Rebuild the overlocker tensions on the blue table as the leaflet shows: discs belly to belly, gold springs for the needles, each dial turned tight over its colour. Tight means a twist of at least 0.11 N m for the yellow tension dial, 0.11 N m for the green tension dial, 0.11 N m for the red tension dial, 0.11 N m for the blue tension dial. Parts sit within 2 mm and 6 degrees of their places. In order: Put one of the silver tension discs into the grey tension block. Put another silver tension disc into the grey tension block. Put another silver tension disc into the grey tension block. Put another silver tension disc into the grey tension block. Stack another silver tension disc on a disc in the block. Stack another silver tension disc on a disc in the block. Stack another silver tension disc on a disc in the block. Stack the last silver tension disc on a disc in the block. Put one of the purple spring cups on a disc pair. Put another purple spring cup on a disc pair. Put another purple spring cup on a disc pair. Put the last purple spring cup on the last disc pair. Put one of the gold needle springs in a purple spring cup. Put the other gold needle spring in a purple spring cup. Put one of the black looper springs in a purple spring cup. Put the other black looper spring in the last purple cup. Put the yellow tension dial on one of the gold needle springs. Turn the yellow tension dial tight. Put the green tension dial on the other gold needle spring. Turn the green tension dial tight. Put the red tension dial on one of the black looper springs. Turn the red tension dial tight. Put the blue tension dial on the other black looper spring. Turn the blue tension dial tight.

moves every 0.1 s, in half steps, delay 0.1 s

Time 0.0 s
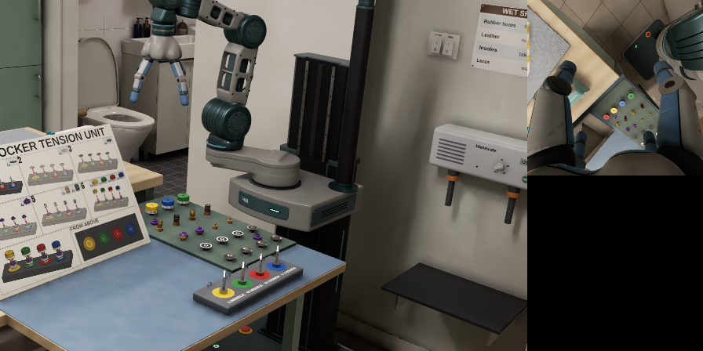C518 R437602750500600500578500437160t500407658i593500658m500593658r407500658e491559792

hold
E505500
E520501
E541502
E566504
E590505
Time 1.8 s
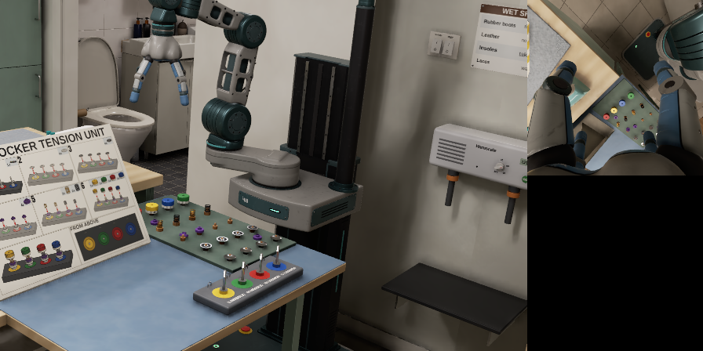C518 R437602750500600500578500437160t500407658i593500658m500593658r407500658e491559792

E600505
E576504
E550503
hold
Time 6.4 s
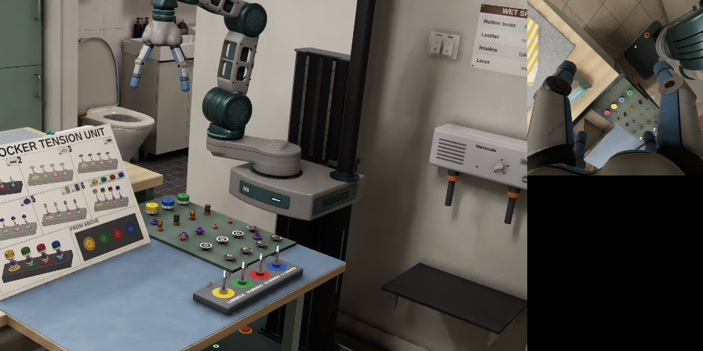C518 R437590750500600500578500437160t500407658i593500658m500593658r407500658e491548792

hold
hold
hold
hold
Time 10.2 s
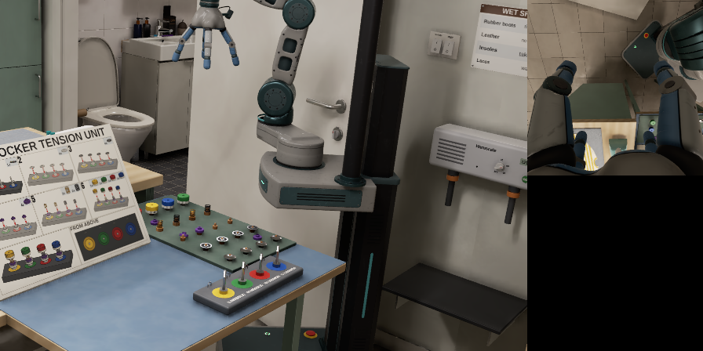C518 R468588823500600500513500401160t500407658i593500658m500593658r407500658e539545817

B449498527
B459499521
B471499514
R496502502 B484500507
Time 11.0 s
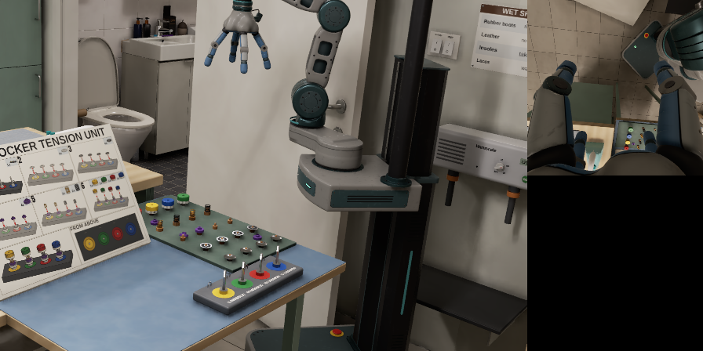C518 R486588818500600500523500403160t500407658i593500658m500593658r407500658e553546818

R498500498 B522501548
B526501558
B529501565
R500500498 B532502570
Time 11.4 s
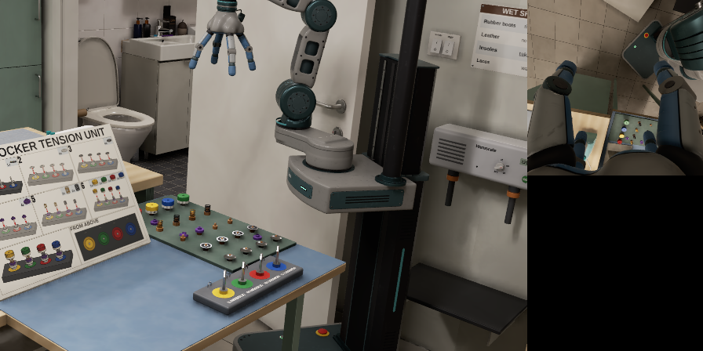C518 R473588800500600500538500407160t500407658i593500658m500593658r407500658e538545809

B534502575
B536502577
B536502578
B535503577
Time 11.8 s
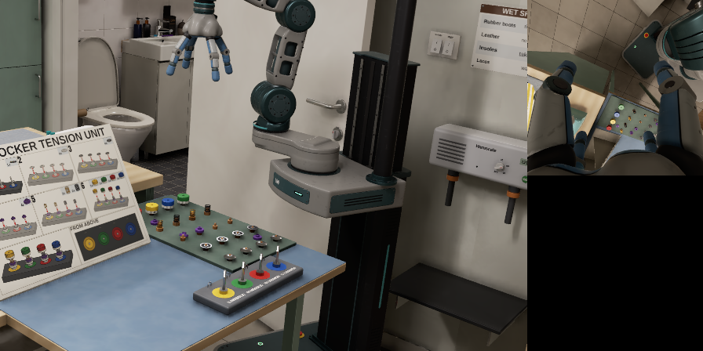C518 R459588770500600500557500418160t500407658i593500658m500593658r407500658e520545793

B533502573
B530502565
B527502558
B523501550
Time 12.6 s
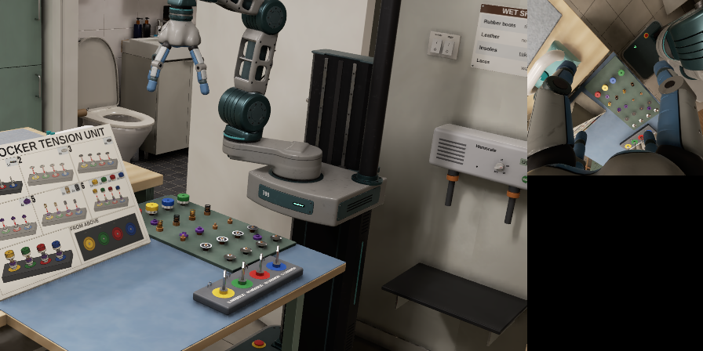C518 R451588724500600500580500440160t500407658i593500658m500593658r407500658e503545768

hold
hold
hold
B500500500
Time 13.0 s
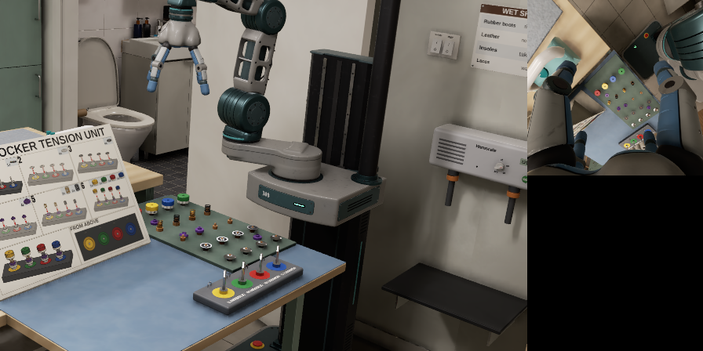C518 R451588724500600500580500441160t500407658i593500658m500593658r407500658e503546768

Ri505500498r495500498
Ri514500493r486500493
Ri520500489r480500489
Ri520500488r480500488
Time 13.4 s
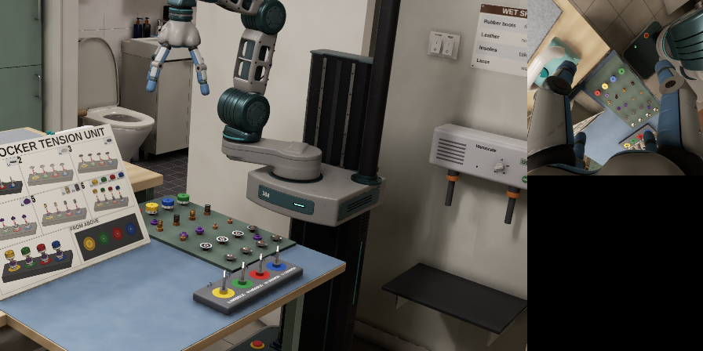C518 R451588724500600500580500441160t500407658i601500654m500593658r399500654e503546768

Ri517500488r483500488
Ri513500490r487500490
hold
Ri505500496r495500496
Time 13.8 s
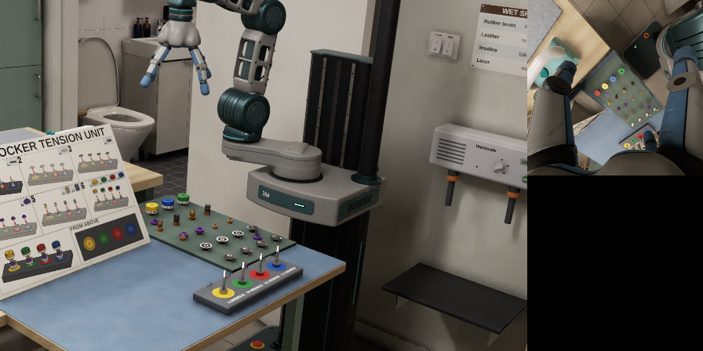C518 R451588724500600500580500441160t500407658i621500641m500593658r379500641e503546768

hold
R499502494
R495506478500504500500
R489516456500508500500e474496482
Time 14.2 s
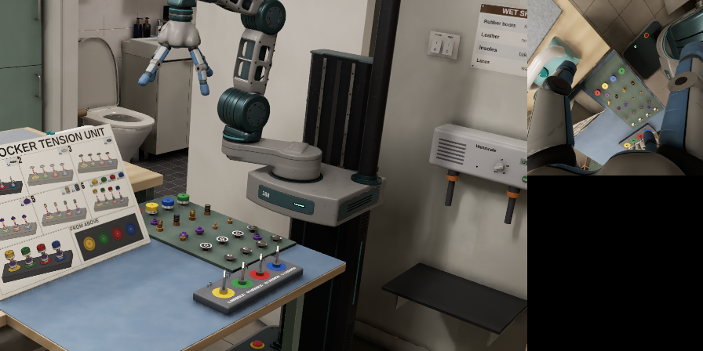C518 R451588722500600500580500440160t500407658i624500638m500593658r376500638e502545767

R486526428500512500500e460494470
R489538402500516500500e451496456
R499550376500520500500e448500440
R515564356499522502500e449506426
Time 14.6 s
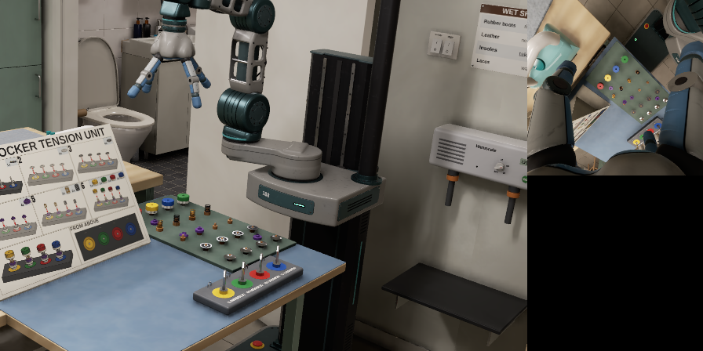C518 R449596703500600501572500431160t500407658i624500638m500593658r376500638e492545758

R534576345497524500500e458514412
R558588341499526502500e471522402
R582600343499526502500e484530395
R599606357497526500500e497538401
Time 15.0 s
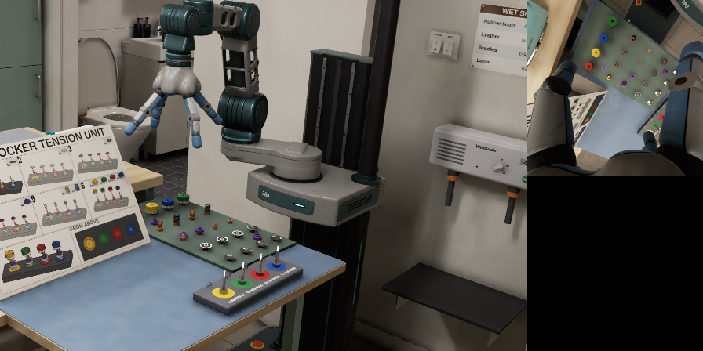C518 R460614671500600502558501419160t500407658i624500638m500593658r376500638e486549737

R610606375497524500500e511542409
R612600398497522500500
R607590421496518499500e527542437
R593576444496514499500e529542454
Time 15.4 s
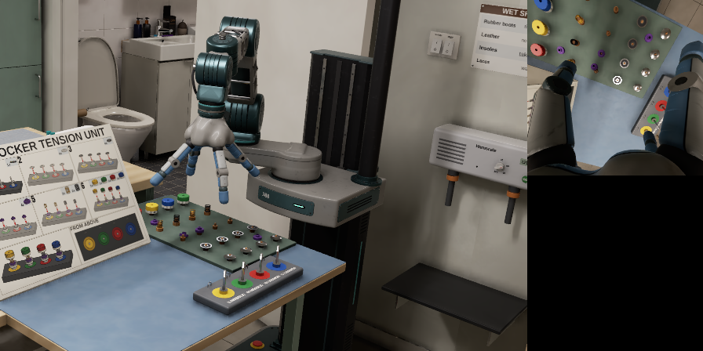C518 R483635649500600502544502410160t500407658i624500638m500593658r376500638e490558719

R570556467496510499500e524530470
R543534481497506500500e517514483
R517516491
hold
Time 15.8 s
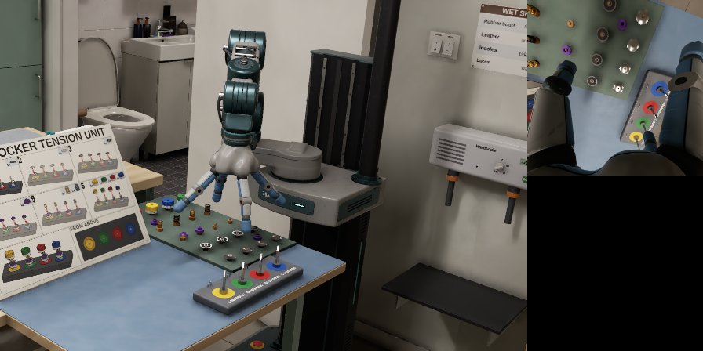C518 R493643644499600501540501408160t500407658i624500638m500593658r376500638e494562714

hold
hold
R500512500t500505500m500496500
R500524500t500512500m500488500
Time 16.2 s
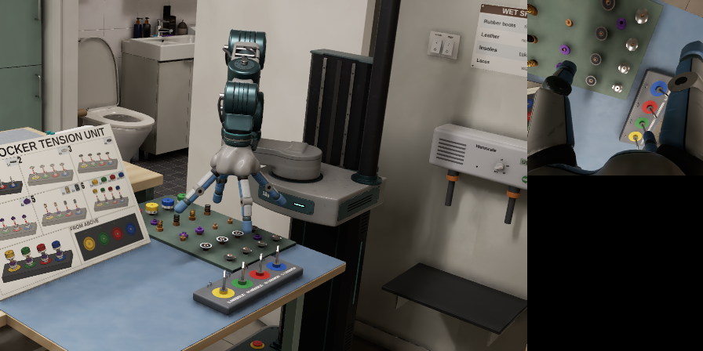C518 R493644644500600500540500408160t500408658i624500638m500593658r376500638e494562714

R500536500t500512500
R500542500t500511500m500489500
R500544503498500499500t500511500m500489500
R500542500t500511500m500489500
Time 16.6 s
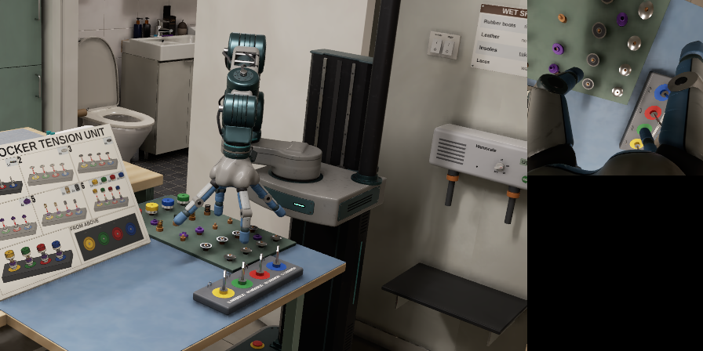C518 R493652644500600500540500408136t500423658i624500638m500579658r376500638e494564713

R500532500t500511500m500489500
R500524500t500511500m500490500
R500514500t500511500m500489500
R500510500t500511500m500489500
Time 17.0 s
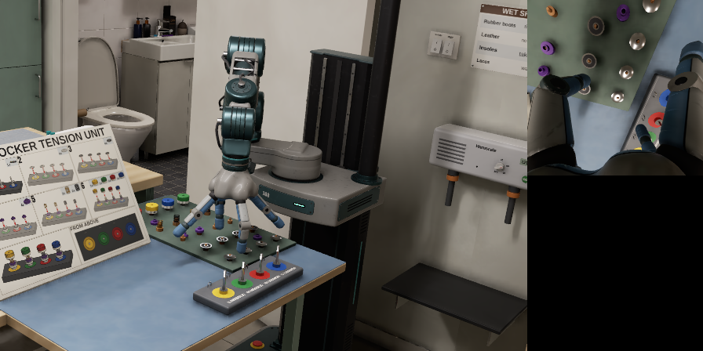C518 R493658644500600500540500408110t500437658i624500638m500566658r376500638e494566711

Rt500511500m500489500
Rt500512500m500489500
Rt500512496m500489499
Rt500512486m500488497
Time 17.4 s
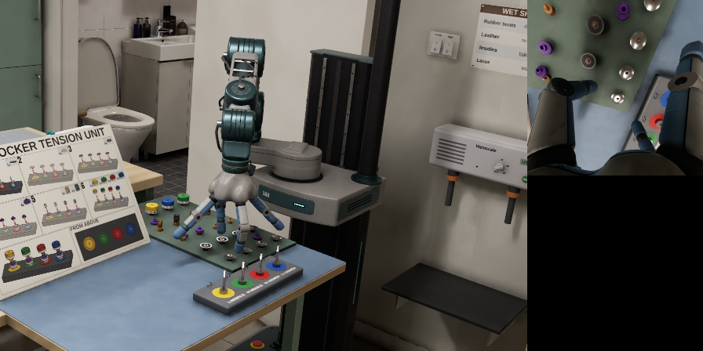C518 R493658644500600499540499408082t500452657i624500638m500553658r376500638e494566711

Rt500512479m500488488
Rt500512475m500488482
Rt500511482m500487473
Rt500503491m500488479
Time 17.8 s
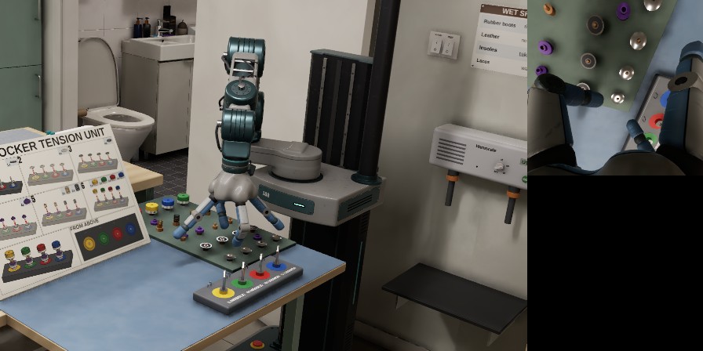C518 R493658644500600500540499408051t500468631i624500638m500538641r376500638e494566711

Rt500502497m500491487
Rt500502499m500497495
Rt500501500m500498498
Rt500502499i499500501m500495497r501500501
Rt500501500i500500499m500499500r500500499
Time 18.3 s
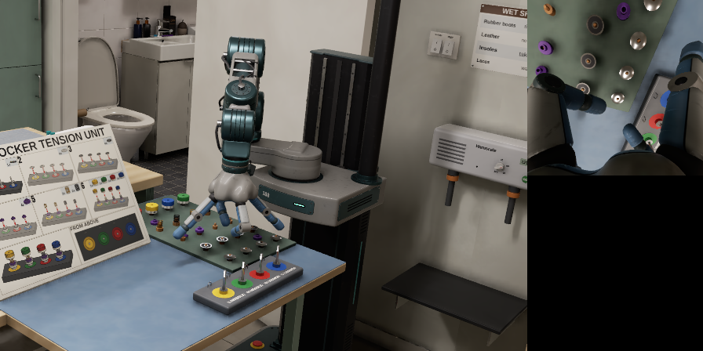C518 R493658644500600500540499408040t500470628i624500638m500529628r376500638e494566711

Ri500500499r500500499
Ri501500499r499500499
hold
hold
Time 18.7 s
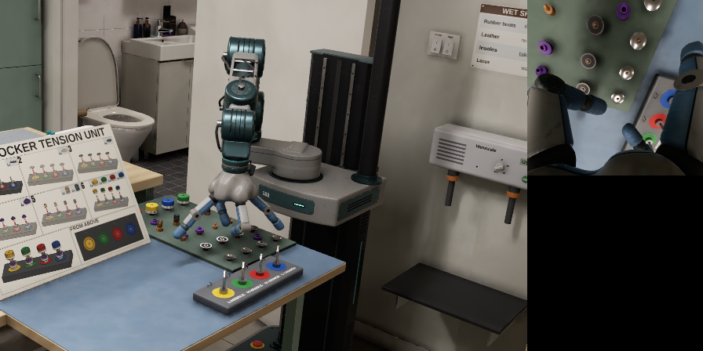C518 R493658644500600500540499408038t500471628i624500638m500528628r376500638e494566711

R504508495
R506516492
R505530491
R502540494
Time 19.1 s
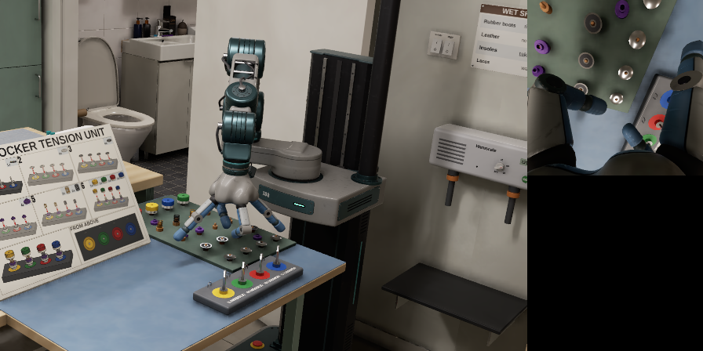C518 R494661643500600500540500408038t500471628i625500638m500528628r375500638e494568709

R501546498500498500500e501526486
R500546500
R499540502
R500532500
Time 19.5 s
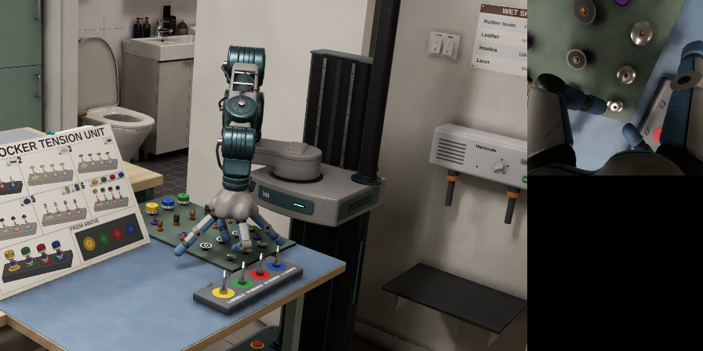C518 R494670643500600500541500409038t500471628i625500638m500528628r375500638e494572707

R500524500
R500516500500500500500
R500508500
hold
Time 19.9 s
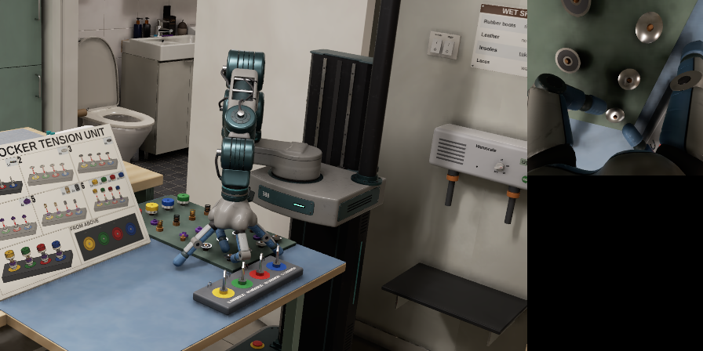C518 R494675643500600500541500409038t500471628i625500638m500528628r375500638e494574705

hold
R500500500
hold
Rt500505500m500495500
hold
Rt500505500m500495500
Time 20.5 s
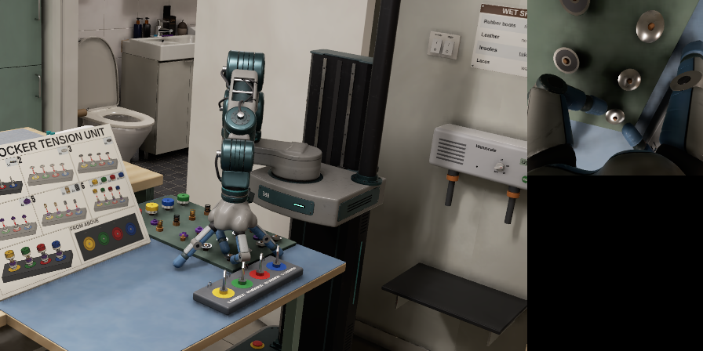C518 R494675643500600500541500409032t500475628i625500638m500525628r375500638e494574705

Rt500505500m500495500
Rt500505500m500495500
Rt500505500m500495500
Rt500505500m500495500
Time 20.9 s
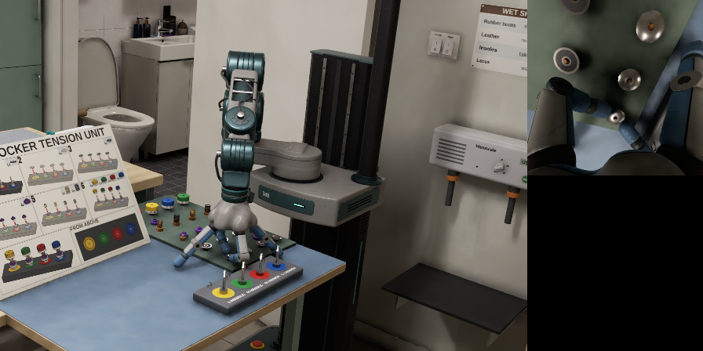C518 R494675643500600500541500409021t500480628i625500638m500520628r375500638e494574705

Rt500501499i499500501m500499498r501500501
Ri494500505m500499498r506500505
Rt500501499i493500506m500497498r507500506
Ri493500506r507500506
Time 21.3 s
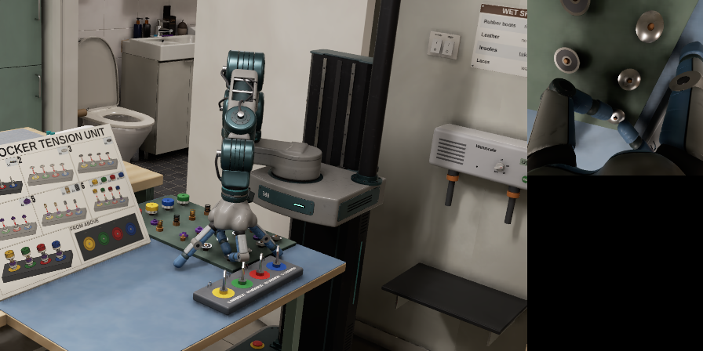C518 R494674643500600500541500409018t500482626i620500641m500519626r380500641e494574705

R500500500i493500505r507500505
R500498500i493500505r507500505
Ri494500504r506500505
R500494500i494500504r506500504
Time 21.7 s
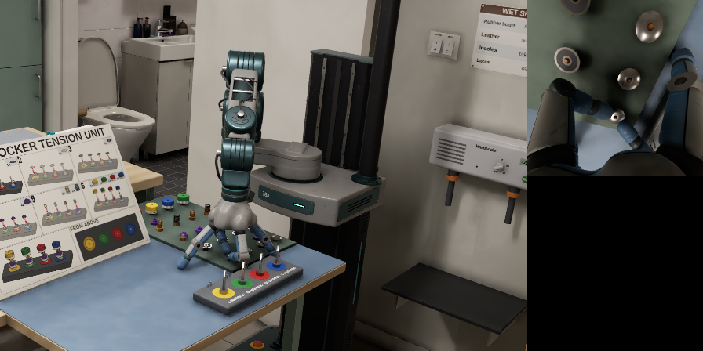C518 R494674643500600500541500409017t500482627i614500646m500518627r386500646e494573705

R500488500
R500482500r501500501
R499478502r502500501
R500466500
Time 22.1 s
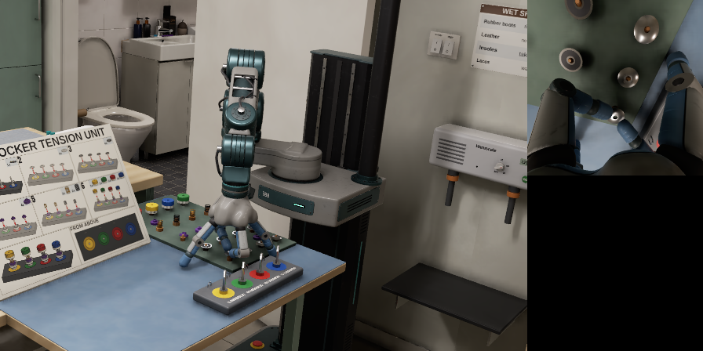C518 R494671643500600500541500409017t500482627i610500649m500518627r389500648e494572706

R500450497500496500500r500500499
R500434484500494500500r501500500
R498424468500492500500
R497428443501490498500e494504469
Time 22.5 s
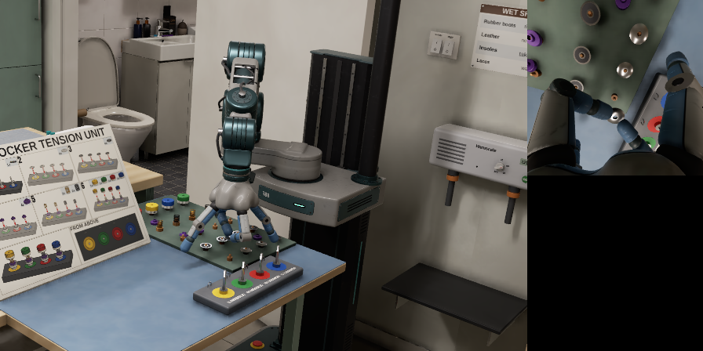C518 R494658639500600499544499410017t500482627i609500649m500518627r391500649e494567707

R496444422501488498500
R495464407502488501500
R497482395500488503500
R497496392500488500500
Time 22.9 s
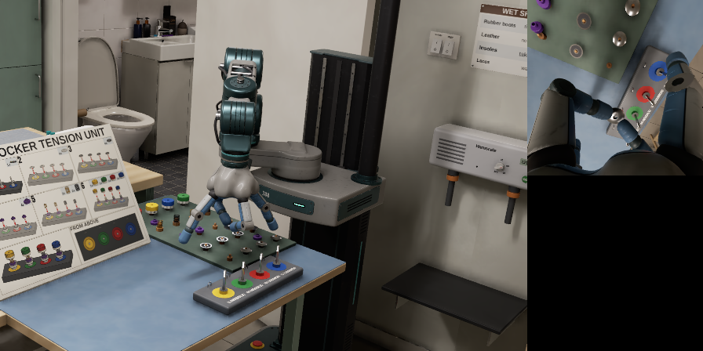C518 R493649621500600500552500414017t500482627i609500649m500518627r391500649e493573692

R495504394500488500500
R495514401499488502500
R499522415497490500500
R497528436497492500500
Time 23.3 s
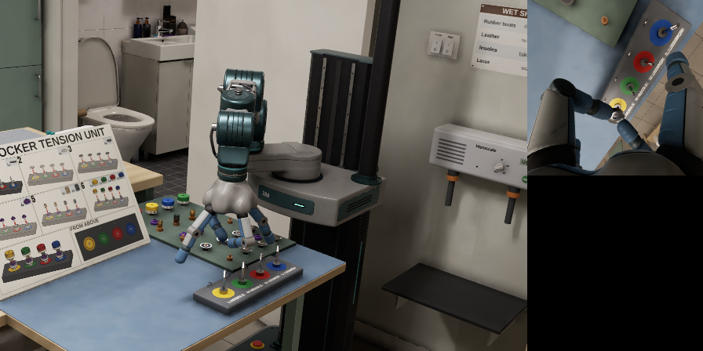C518 R493651601501600501559500419017t500482627i609500649m500518627r391500649e495582672

R497532459497494500500
R500532477
R500526490
R500518497
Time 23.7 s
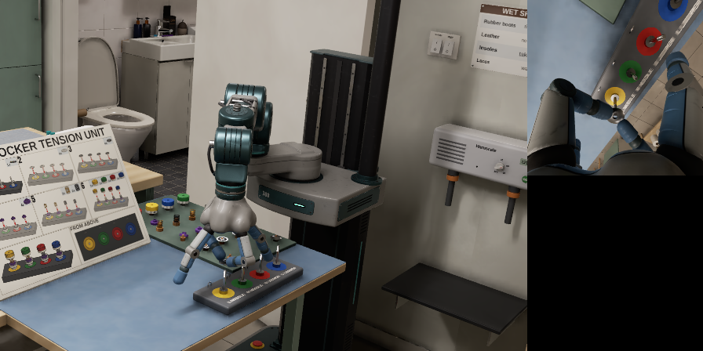C518 R492657595501600500561500421017t500482627i609500649m500518627r391500649e496587667

R500512500
R500506500
hold
hold
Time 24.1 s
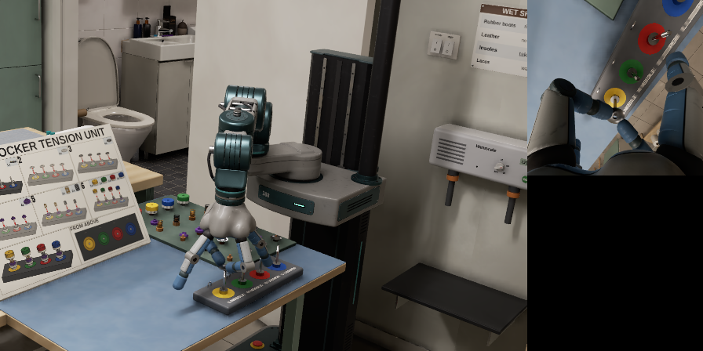C518 R492659595501600500561499421017t500482627i609500649m500518627r391500649e496588667

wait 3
R499502502500498500500
R500504503
R502508501e499510502
R500508500
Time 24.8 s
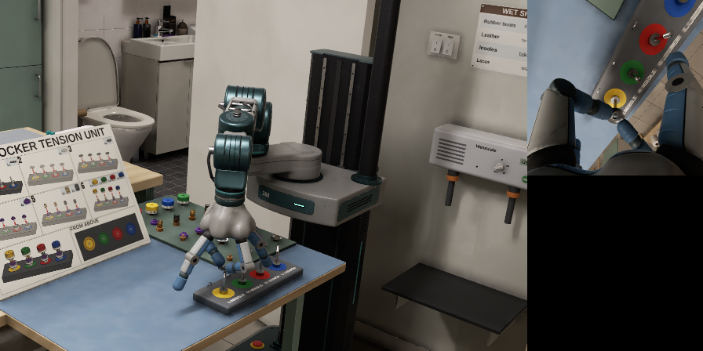C518 R492660595501600500561500421017t500482627i609500649m500518627r391500649e496588667

R498510499
R500508500
hold
hold
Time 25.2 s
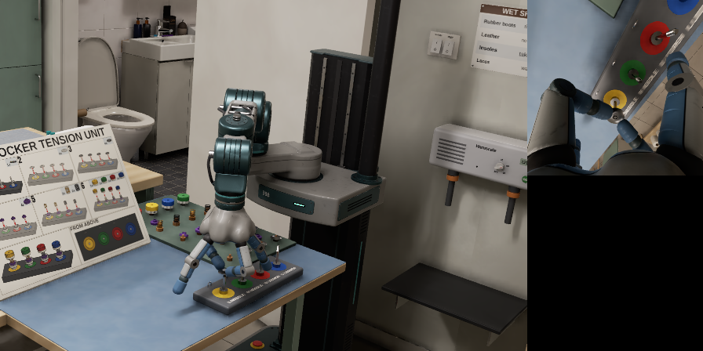C518 R492661595501600500561500421017t500482627i609500649m500518627r391500649e496590667

hold
R500512500i501500500m500499499r499500500
R500522500i502500499r497500499
R500532500i504500498r496500498
R500534500i504500497m500499500r496500497
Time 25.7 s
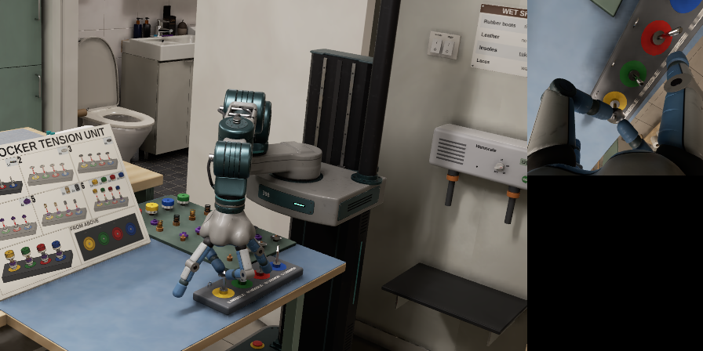C518 R492664595501600500561500421017t500482627i611500649m500518627r389500649e496591667

R500530500i504500497r496500497
R500520500i504500497r496500497
R500510500i504500497r496500497
Rr497500497
